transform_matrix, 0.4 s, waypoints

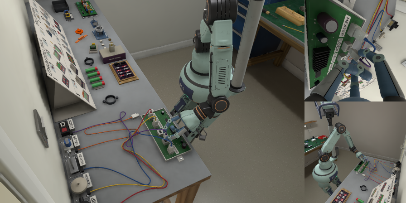R 351 323 64, 80 -11 -59, 59 -7 81, 26, tips 0 29 102, 17 6 149, -15 6 148. Base. Camera 696 819 901, -32 -61 -73, -90 43 3
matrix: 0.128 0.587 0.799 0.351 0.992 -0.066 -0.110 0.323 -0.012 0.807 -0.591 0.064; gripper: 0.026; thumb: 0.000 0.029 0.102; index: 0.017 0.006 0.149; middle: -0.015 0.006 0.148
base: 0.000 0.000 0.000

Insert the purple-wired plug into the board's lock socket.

matrix: 0.128 0.588 0.799 0.351 0.992 -0.066 -0.110 0.323 -0.012 0.806 -0.592 0.056; gripper: 0.012; thumb: 0.000 0.028 0.102; index: 0.006 0.004 0.144; middle: -0.004 0.004 0.144
